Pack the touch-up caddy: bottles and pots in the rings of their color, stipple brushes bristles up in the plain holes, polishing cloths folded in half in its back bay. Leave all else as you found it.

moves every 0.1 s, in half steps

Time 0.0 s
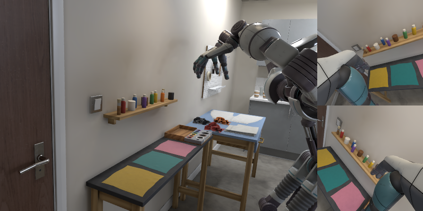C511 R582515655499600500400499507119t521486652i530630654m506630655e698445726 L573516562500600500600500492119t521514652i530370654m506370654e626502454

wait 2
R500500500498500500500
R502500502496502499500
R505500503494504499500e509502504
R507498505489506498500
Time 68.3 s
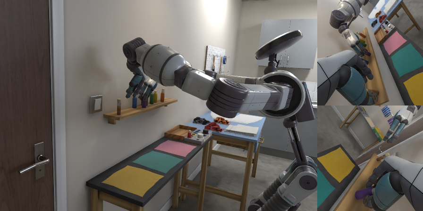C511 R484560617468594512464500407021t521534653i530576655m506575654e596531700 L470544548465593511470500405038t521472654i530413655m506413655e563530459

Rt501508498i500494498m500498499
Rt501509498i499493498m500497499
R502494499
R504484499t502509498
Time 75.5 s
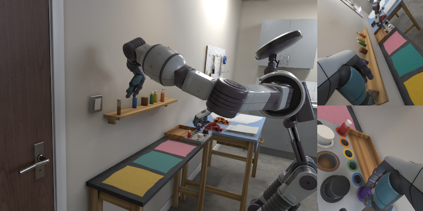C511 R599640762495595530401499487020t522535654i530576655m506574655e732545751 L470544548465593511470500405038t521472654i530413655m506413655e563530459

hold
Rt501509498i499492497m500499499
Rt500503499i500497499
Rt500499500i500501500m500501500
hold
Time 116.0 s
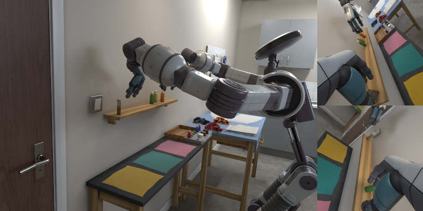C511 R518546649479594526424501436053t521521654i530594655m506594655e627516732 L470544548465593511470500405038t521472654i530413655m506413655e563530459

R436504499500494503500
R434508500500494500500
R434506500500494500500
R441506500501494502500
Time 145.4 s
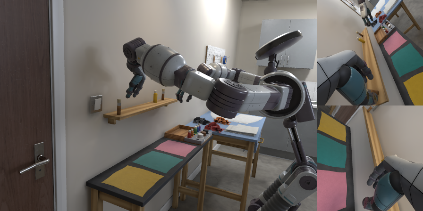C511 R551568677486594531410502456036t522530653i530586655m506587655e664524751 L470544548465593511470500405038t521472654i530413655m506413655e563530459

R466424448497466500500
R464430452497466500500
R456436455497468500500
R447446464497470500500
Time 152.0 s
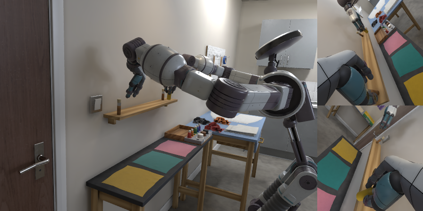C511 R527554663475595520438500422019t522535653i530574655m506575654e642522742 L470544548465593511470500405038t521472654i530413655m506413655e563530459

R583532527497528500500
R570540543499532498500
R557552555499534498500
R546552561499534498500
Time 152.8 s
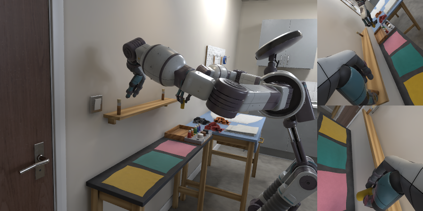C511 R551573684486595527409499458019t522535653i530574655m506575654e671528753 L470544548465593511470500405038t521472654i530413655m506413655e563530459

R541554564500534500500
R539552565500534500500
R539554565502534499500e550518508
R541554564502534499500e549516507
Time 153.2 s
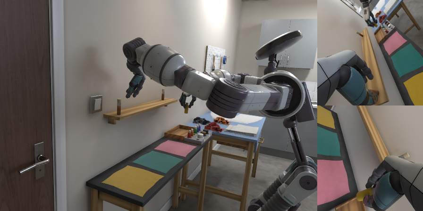C511 R560585698493595529402498482019t522535653i530574655m506575654e682534755 L470544548465593511470500405038t521472654i530413655m506413655e563530459

R541554564500536500500e548518505
R539554565500536500500e545522505
R539554565500534500500e544520503
R539554565500534500500e544518503
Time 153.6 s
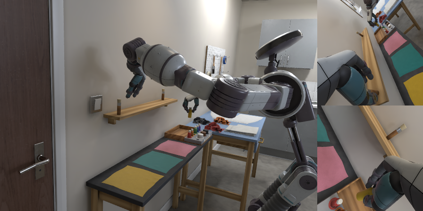C511 R569596711500596529400498507019t522535653i530574655m506575654e692538756 L470544548465593511470500405038t521472654i530413655m506413655e563530459

R540554563502532499500e534518500
R537552559502530499500e532516500
R533556553500528500500e526516499
R526560547500526500500
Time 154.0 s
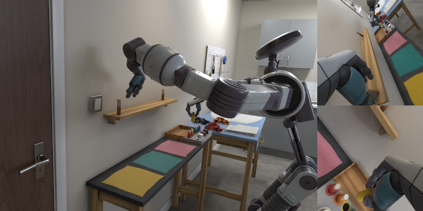C511 R577607723507596528404498529019t522535653i530574655m506575654e700541756 L470544548465593511470500405038t521472654i530413655m506413655e563530459

R520564535500518500500
R513564522502512499500
R508564511
R502560503
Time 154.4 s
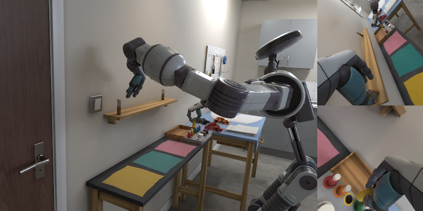C511 R581620729510596528408499538019t522535653i530574655m506575654e701546756 L470544548465593511470500405038t521472654i530413655m506413655e563530459

R500554500501500502500
R499548498e492512499
R502536499
R500520500
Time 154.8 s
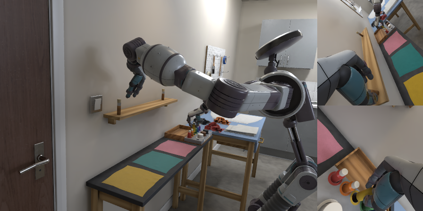C511 R581630729510595528408498539019t522535653i530574655m506575654e699549756 L470544548464593511470500405038t521472654i530413655m506413655e563530459

R502512499
hold
hold
hold
R501502502498500501500
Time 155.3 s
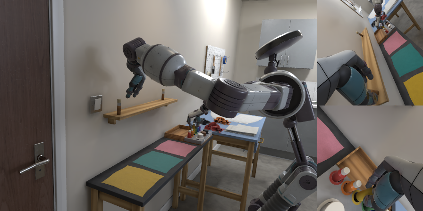C511 R581632729510595528408498538019t522535653i530574655m506575654e699550756 L470544548465593511470500405038t521472654i530413655m506413655e563530459

R502504503497500502500
R502506503494500502500
R502506503494500502500
R500508503495500503500
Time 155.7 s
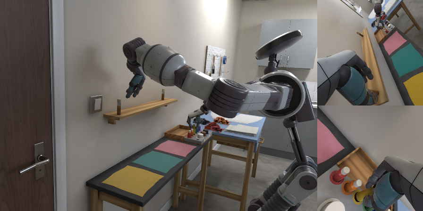C511 R581633729508596525408498538019t522535653i530574655m506575654e701550755 L470544548465593511470500405038t521472654i530413655m506413655e563530459

R501510502
R500510500498500501500
R500510500
R500512500
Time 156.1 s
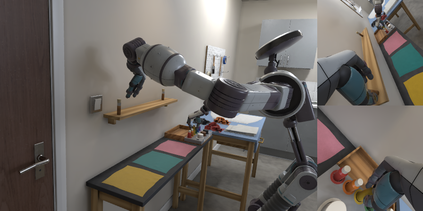C511 R581635729507597524408497539019t522535653i530574655m506575654e702550755 L470544548465593511470500405038t521472654i530413655m506413655e563530459

R500514500
R500516500
R500518500
R500518500
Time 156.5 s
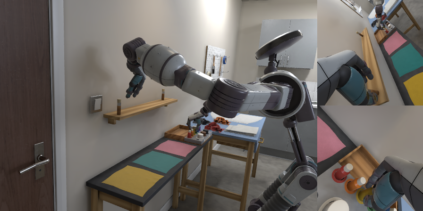C511 R581638729507597524408498539019t522535653i530574655m506575654e702552755 L470544548465593511470500405038t521472654i530413655m506413655e563530459

R500514500
R500508500
hold
hold
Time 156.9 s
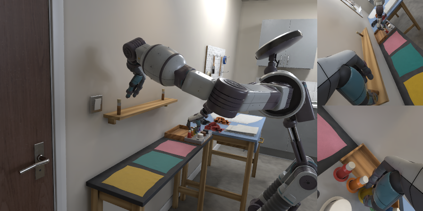C511 R581640729507597524408497539019t522535653i530574655m506575654e701553755 L470544548465593511470500405038t521472654i530413655m506413655e563530459

hold
Rt501507499i500495499m500499500
Rt500501500i500499500m500499500
Rt500499500i500501500m500501500
hold
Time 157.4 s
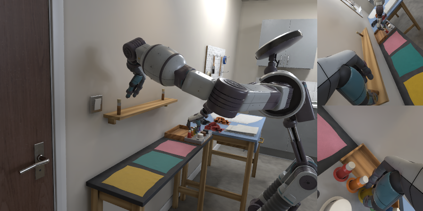C511 R581640729507597524408497539022t521533654i530575656m506576655e701553755 L470544548465593511470500405038t521472654i530413655m506413655e563530459

Rt500499500i500501500m500501500
Ri500501500m500502500
Rt500495499i500505499m500506499
Rt500493500i500511499m500509500
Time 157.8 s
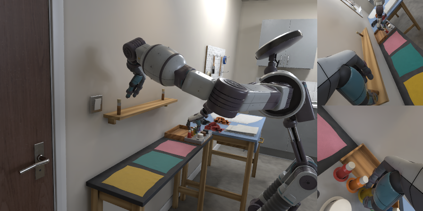C511 R581640729507597524408497539028t521531653i530578655m506580654e701553755 L470544548465593511470500405038t521472654i530413655m506413655e563530459

Rt500491500i500513499m500510500
Rt500495500
Rt500499500i500504500m500504500
Rt500502500
hold
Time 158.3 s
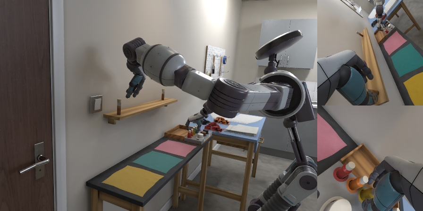C511 R581640729507597524408497539043t521526653i530589655m506589654e701553755 L470544548465593511470500405038t521472654i530413655m506413655e563530459

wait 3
R500496500
R500488500
R500474500
R500458500e504480502
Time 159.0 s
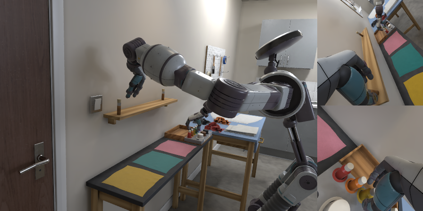C511 R581638730507597524408497539043t521526653i530589655m506589654e702552755 L470544548465593511470500405038t521472654i530413655m506413655e563530459

R499446498e508474504
R498438497500498500500
R495434493500494500500
R492430486502488499500
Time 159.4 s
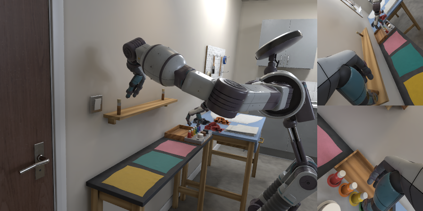C511 R581626729506597524407497537043t521526653i530589655m506589654e704547756 L470544548465593511470500405038t521472654i530413655m506413655e563530459

R488432479502480499500
R484438474503476500500
R482438468503472500500e502474503
R482434464503468500500
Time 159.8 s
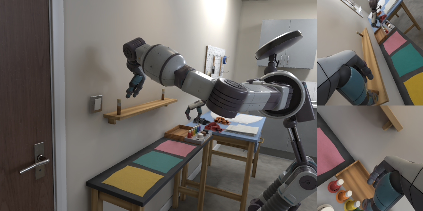C511 R578612724502596527402497521043t521526653i530589655m506589654e704543756 L470544548465593511470500405038t521472654i530413655m506413655e563530459

R479428463503464500500
R478428462501464502500
R478428462501464502500
R478428462503464500500
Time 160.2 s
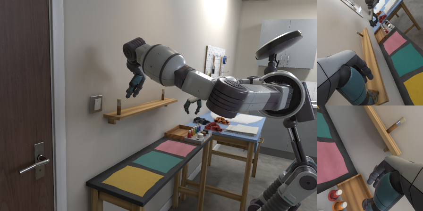C511 R573597716495596528400496495043t521526653i530589655m506589654e703538756 L470544548465593511470500405038t521472654i530413655m506413655e563530459

R478428462503464500500e486472500
R477428465503466500500e480470500
R477428465501466502500e483472500
R479430463500464500500e477478499
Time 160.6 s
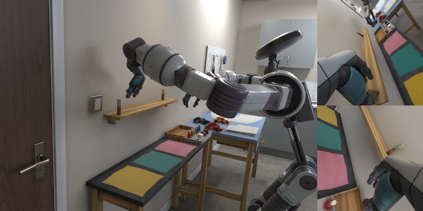C511 R568582708487595529405496470043t521526653i530589655m506589654e700533756 L470544548465593511470500405038t521472654i530413655m506413655e563530459

R477426465503464500500e472474498
R479430463503464500500e469476498
R479428463503466500500e469474498
R477428465503466500500e466474497
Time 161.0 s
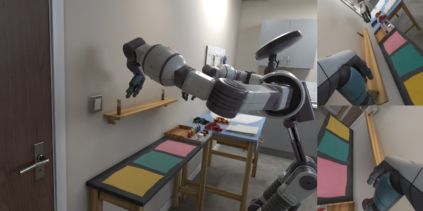C511 R563567700479594526415497447043t521526653i530589655m506589654e694527756 L470544548465593511470500405038t521472654i530413655m506413655e563530459

R477428465503464500500e459474495
R474432464503464500500
R469436470503466500500
R461444476501468502500
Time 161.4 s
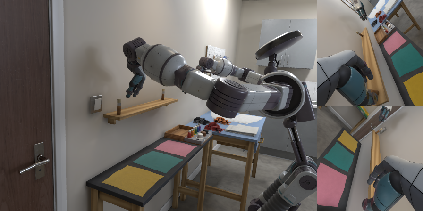C511 R557553693473593523432498427043t521526653i530589655m506589654e685523755 L470544548465593511470500405038t521472654i530413655m506413655e563530459

R450454484500470500500
R437466494502472499500
R428478502503474500500e427492483
R427490508503478500500e434494483
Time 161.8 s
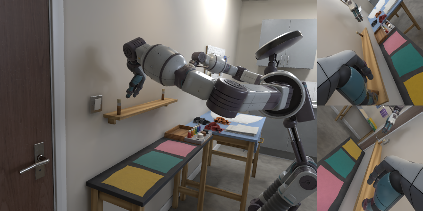C511 R545545691469593517449499414043t521527653i530589655m506589654e671521752 L470544548465593511470500405038t521472654i530413655m506413655e563530459

R429498511503484500500e438498482
R433502516501488502500e440502481
R436506516501488502500
R437508518501488502500
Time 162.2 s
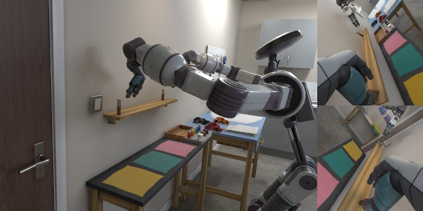C511 R531545694467593515458499409043t521527653i530589655m506589654e658521749 L470544548465593511470500405038t521472654i530413655m506413655e563530459

R438508517503490500500
R442504515503490500500
R455504510501492502500
R470504506501496502500e475498489
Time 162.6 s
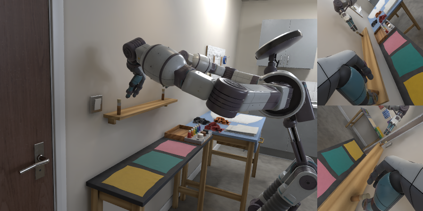C511 R519546697466593512465500406043t521527653i530589655m506589654e647524745 L470544548465593511470500405038t521472654i530413655m506413655e563530459

R485500506501498502500
R494498502
hold
hold
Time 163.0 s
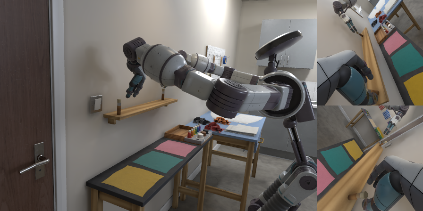C511 R517546698465593513466500406043t521527653i530589655m506589654e645523744 L470544548464593511470500405038t521472654i530413655m506413655e563530459

hold
R498510501t500504500i500496500m500497500
R497518502t500503500i500498500m500499500
R496526501t500507499i500496500m500498500
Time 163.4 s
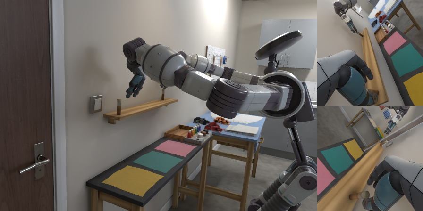C511 R517549698465593513466500406038t522529653i530587655m506588654e645524744 L470544548465593511470500405038t521472654i530413655m506413655e563530459

R494528502t500502500i500498500m500498500
R494530502t500503499i500497499
R496530501t500499500i500499500m500499500
R496528501m500499500e500508500
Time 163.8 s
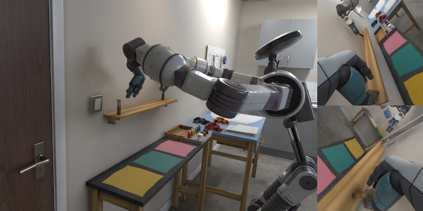C511 R515555698465593513466500406033t522532653i530584654m506586654e645527744 L470544548465593511470500405038t521472654i530413655m506413655e563530459

R497526502i500501500e500504500
R497522502
R500522500
hold
